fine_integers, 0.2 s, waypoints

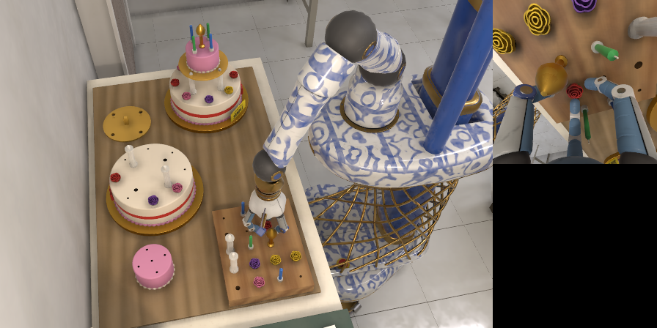R 393 226 63, -1 0 -100, 61 -80 0, 35, tips 0 -25 146, 23 13 146, -22 13 146. Base. Camera 580 899 1217, -12 -60 -79, -98 19 0
39302,22585,6285,-29755,-10038,78,3533,0,-2542,14616,2270,1284,14642,-2202,1283,14641,0,0,0

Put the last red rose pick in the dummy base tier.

39311,22509,6221,-29745,-10034,40,3551,0,-2539,14603,2285,1281,14637,-2124,1216,14636,12,8,1
